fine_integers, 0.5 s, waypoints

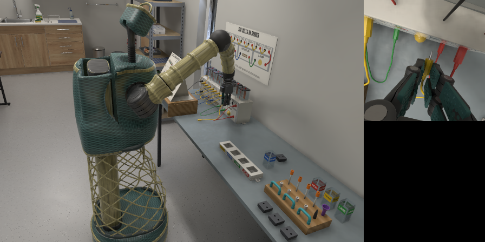R 745 170 148, 4 1 -100, 9 -100 -1, 12. Base. Camera -147 -1508 957, 28 84 -46, 96 -29 5
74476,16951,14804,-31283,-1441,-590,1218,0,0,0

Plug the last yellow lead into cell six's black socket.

76423,17483,14671,-31220,-1334,-558,0,0,0,-1
